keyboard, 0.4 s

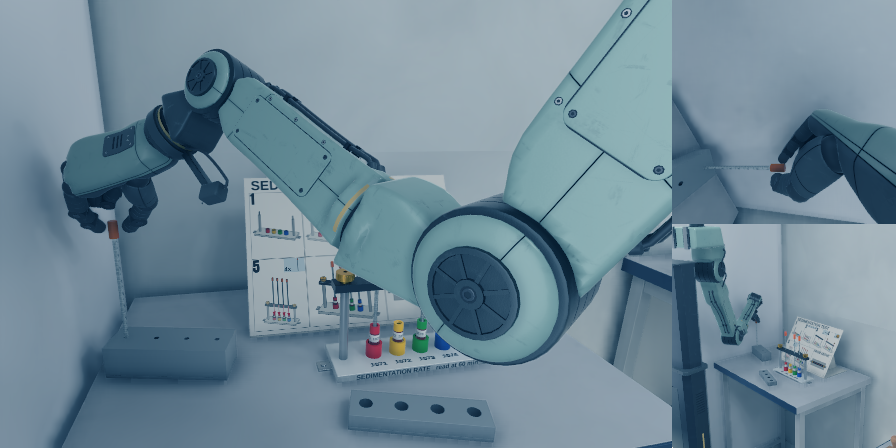R -302 165 565, -32 76 57, -93 -12 -36, 8, tips 19 36 148, 21 74 151, 8 52 89, -14 48 80. Base. Camera 394, 0 27 96, 100 -2 0

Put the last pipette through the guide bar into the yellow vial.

> f3 x8 thumb 0 5 0 index 1 -8 0
